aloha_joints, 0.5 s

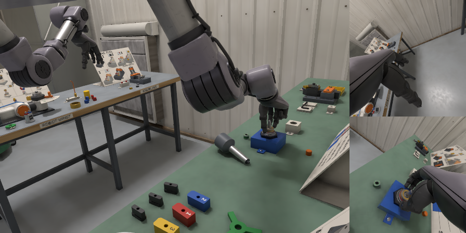R joints 0 24 79 6 -44 29, 471 -488 74, 2 -1 -100, 91 -42 2, 41, tips 15 18 124, 23 74 125, 5 75 125, -11 40 61, -27 38 55. L joints 22 -5 102 -5 -87 -1, 574 244 294, 0 0 -100, -100 0 0, 96, tips 15 12 123, 26 -105 124, 5 -106 125, -16 -106 122, -40 -102 103. Torso joints 645. Base. Camera -405 -444 455, 88 30 -36, 29 -95 -8
[0.387, -0.084, 1.780, -0.082, -1.520, -0.017, 1.00, 0.015, 0.012, 0.123, 0.026, -0.105, 0.124, 0.005, -0.106, 0.125, -0.016, -0.106, 0.122, -0.040, -0.102, 0.103, 0.001, 0.411, 1.370, 0.112, -0.776, 0.505, 0.43, 0.015, 0.018, 0.124, 0.023, 0.074, 0.125, 0.005, 0.075, 0.125, -0.011, 0.040, 0.061, -0.027, 0.038, 0.055, 0.645, 0.000, 0.000, 0.000]

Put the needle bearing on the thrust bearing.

[0.387, -0.084, 1.780, -0.082, -1.520, -0.017, 1.00, 0.015, 0.012, 0.123, 0.026, -0.105, 0.124, 0.005, -0.106, 0.125, -0.016, -0.106, 0.122, -0.040, -0.102, 0.103, -0.011, 0.421, 1.448, 0.114, -0.842, 0.519, 0.43, 0.015, 0.018, 0.124, 0.023, 0.075, 0.125, 0.005, 0.075, 0.125, -0.011, 0.040, 0.066, -0.027, 0.038, 0.059, 0.645, 0.000, 0.000, 0.000]
